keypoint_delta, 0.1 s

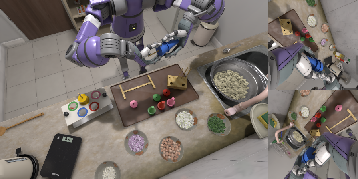R 97 459 405, 87 1 49, 8 98 -16, 42, tips 15 15 124, 24 72 125, 6 73 125, -10 41 57. L 127 455 421, -88 11 -47, -25 -94 25, 59, tips 15 -10 124, 24 -83 125, 6 -85 125, -10 -42 60. Base. Camera 855, -2 90 44, 100 2 0

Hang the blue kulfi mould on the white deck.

R499500499501514498498486503t503533491i498483495m500483494r500500500 L501500501499496501502504498t500501500i500499500m500500500r500501505 B500500500
